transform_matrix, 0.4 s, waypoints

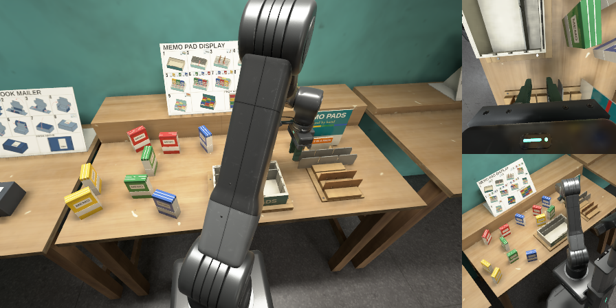R 473 -309 125, 0 1 -100, 100 1 0, 30. Base. Head -6 44. Camera -87 -10 698, 71 -8 -70, -11 -99 0
matrix: -0.009 1.000 -0.002 0.473 1.000 0.009 0.009 -0.309 0.009 -0.002 -1.000 0.125; gripper: 0.030
base: 0.000 0.000 0.000
head: -0.110 0.771

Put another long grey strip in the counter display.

matrix: -0.009 1.000 -0.001 0.496 1.000 0.009 0.004 -0.474 0.004 -0.001 -1.000 0.124
head: -0.108 0.771
